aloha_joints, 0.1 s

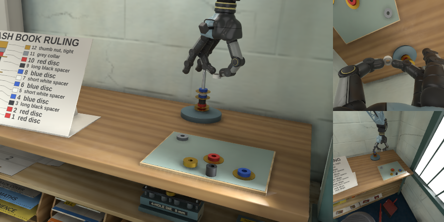R joints 44 55 24 73 -20 57 -103, 768 -411 183, 1 4 -100, 10 99 4, 16, tips 0 -22 158, 30 97 176, 0 17 160, -30 97 176. Torso joints 661. Base. Camera -73 -927 385, 73 61 -32, 65 -76 5
[0.775, 0.952, 0.419, 1.277, -0.357, 0.998, -1.790, 0.11, 0.000, -0.022, 0.158, 0.030, 0.097, 0.176, 0.000, 0.017, 0.160, -0.030, 0.097, 0.176, 0.661, 0.000, 0.000, 0.000]

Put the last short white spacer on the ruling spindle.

[0.710, 0.948, 0.426, 1.228, -0.346, 1.047, -1.743, 0.01, 0.000, -0.017, 0.156, 0.030, 0.097, 0.176, 0.000, 0.010, 0.157, -0.030, 0.097, 0.176, 0.661, 0.000, 0.000, 0.000]
